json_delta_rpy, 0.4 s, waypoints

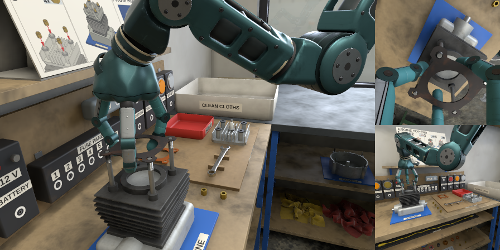R 399 383 1034, 7 3 -100, -95 -31 -8, 52, tips 0 -25 153, 34 20 152, -35 20 151. Base. Camera 81 627 1231, 58 -72 -37, -79 -62 -4

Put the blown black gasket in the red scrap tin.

{"arm": {"position": {"x": 0.5, "y": 0.5, "z": 37.6}, "rotation": {"roll": 0.0, "pitch": 0.2, "yaw": 0.0}, "grip": 0.33, "thumb": {"thumb_x": 0.0, "thumb_y": 0.5, "thumb_z": -0.2}, "index": {"index_x": -2.6, "index_y": -1.1, "index_z": -0.4}, "middle": {"middle_x": 2.3, "middle_y": -1.6, "middle_z": -0.4}}, "base": {"forward": -0.1, "left": 0.0, "turn_left": 0.0}}
